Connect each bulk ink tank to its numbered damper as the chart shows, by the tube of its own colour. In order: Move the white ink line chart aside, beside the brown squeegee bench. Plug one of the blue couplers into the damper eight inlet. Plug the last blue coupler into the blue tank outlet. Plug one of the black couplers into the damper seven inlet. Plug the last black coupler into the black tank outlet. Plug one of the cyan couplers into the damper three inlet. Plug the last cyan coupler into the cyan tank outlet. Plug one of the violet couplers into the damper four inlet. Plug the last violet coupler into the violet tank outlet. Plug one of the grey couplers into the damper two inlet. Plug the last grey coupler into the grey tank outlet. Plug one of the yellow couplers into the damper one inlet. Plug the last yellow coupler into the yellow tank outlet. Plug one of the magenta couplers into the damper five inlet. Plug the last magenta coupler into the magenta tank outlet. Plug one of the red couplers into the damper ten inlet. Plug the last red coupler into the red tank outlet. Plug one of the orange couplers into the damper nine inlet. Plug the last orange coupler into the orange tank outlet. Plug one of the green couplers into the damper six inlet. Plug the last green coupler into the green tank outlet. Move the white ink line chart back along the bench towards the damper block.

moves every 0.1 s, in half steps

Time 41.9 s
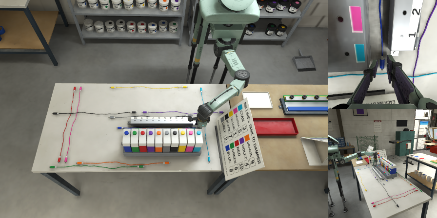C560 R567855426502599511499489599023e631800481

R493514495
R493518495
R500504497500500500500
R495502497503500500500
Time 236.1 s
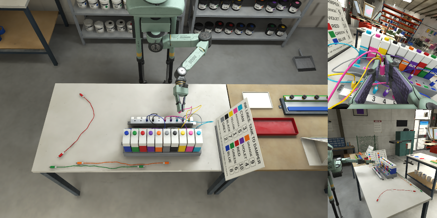C560 R537819436499521402404472495012e584806574

R557526398500510451500
R540542401500508461500
R527552412499506470500
R514548439500502483500
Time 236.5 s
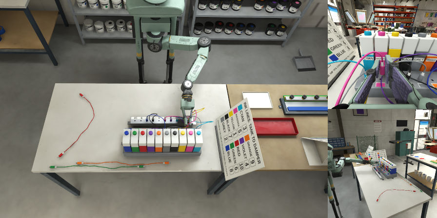C560 R545829416499521402400499501012e581805561

R505536462
R500518483
R499506494500500500500
hold
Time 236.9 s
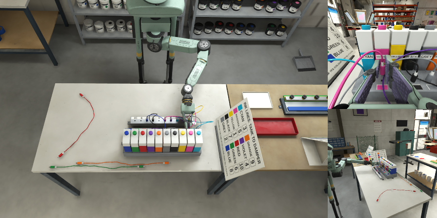C560 R546832413499521402400500501012e580808556

hold
R500506500
R500512500
R501512498
hold
